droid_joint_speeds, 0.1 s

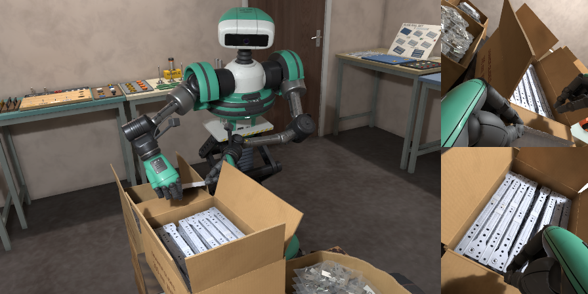R joints 43 63 -3 78 78 -91 -3, 514 -484 949, -21 27 -94, 98 8 -20, 0, tips 15 43 125, 16 54 126, 6 43 68, -10 41 60, -21 41 55. L joints 57 -11 -82 81 -18 -47 154, 447 -361 923, 15 -97 -21, -98 -18 11, 0, tips 14 -43 124, 17 -52 126, 7 -45 63, -10 -43 56, -22 -42 51. Torso joints 211. Base. Camera 1391 -743 1483, -83 38 -40, 44 90 -5

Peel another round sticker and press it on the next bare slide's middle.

[1.04, -0.59, -0.83, -0.54, -0.76, 0.04, -0.47, 1.00, 0.000, 0.000, 0.000, 0.000, 0.000, 0.000, 0.000, 0.000, 0.000, 0.000, 0.000, 0.000, 0.000, 0.000, 0.000, 0.00, 0.00, 0.00, 0.00, 0.00, 0.00, 0.00, 1.00, 0.000, 0.000, 0.000, 0.000, 0.000, 0.000, 0.000, 0.000, 0.000, 0.000, 0.000, 0.000, 0.000, 0.000, 0.000, 0.000, 0.000, 0.000, 0.00]
